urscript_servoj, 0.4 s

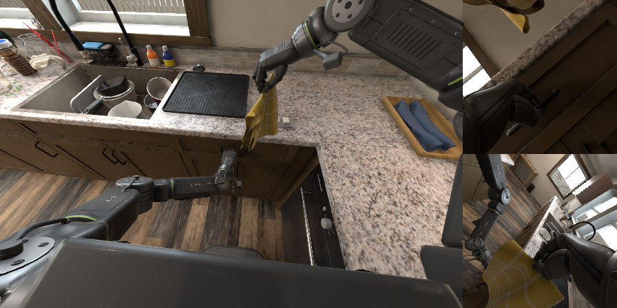R joints 102 39 -82 95 114 -64 -32, 521 -46 1186, 16 7 -99, 6 99 8, 0, tips 15 38 103, 19 49 106, 2 48 105, -11 42 103, -23 44 92. L joints 40 22 -91 75 -56 -55 120, 571 31 783, 70 -15 -70, -69 13 -72, 0, tips 13 -40 101, 16 -46 105, 4 -42 103, -10 -41 103, -24 -47 92. Torso joints 762. Base. Head 6 54. Camera 131 7 1422, 57 6 -82, 10 -100 0
servoj([1.7790, 0.6748, -1.4324, 1.6609, 1.9896, -1.1129, -0.5628]) # right
rq_move(255) # right
set_thumb([0.015, 0.038, 0.103]) # right
set_index([0.019, 0.049, 0.106]) # right
set_middle([0.002, 0.048, 0.105]) # right
set_ring([-0.011, 0.042, 0.103]) # right
set_little([-0.023, 0.044, 0.092]) # right
servoj([0.6914, 0.3859, -1.5913, 1.3176, -0.9781, -0.9664, 2.0981]) # left
rq_move(255) # left
set_thumb([0.013, -0.040, 0.101]) # left
set_index([0.016, -0.046, 0.105]) # left
set_middle([0.004, -0.042, 0.103]) # left
set_ring([-0.010, -0.041, 0.103]) # left
set_little([-0.024, -0.047, 0.092]) # left
set_torso([0.762])
set_base([0.000, 0.000, 0.0000])
set_head([0.0997, 0.9484])

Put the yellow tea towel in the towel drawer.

servoj([1.7808, 0.6781, -1.4319, 1.6681, 1.9887, -1.1119, -0.5593]) # right
set_thumb([0.018, 0.067, 0.084]) # right
set_index([0.016, 0.028, 0.096]) # right
set_middle([0.004, 0.038, 0.100]) # right
set_ring([-0.010, 0.042, 0.102]) # right
servoj([0.6133, 0.4542, -1.5995, 1.4959, -1.0035, -1.0711, 2.0221]) # left
set_thumb([0.017, -0.064, 0.086]) # left
set_index([0.017, -0.027, 0.095]) # left
set_middle([0.004, -0.038, 0.101]) # left
set_little([-0.023, -0.044, 0.091]) # left
set_base([0.000, 0.000, 0.0003])
